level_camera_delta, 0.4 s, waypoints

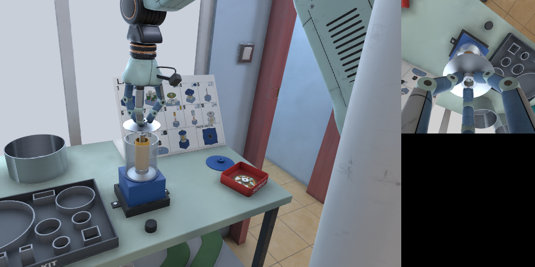R -119 256 625, 0 100 0, -85 0 -52, 19, tips 0 -17 146, 16 9 146, -15 9 147. Camera 503, 4 41 91, 99 -10 0

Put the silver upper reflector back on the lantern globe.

R500514500500500500485t500510495i487494494m514492492
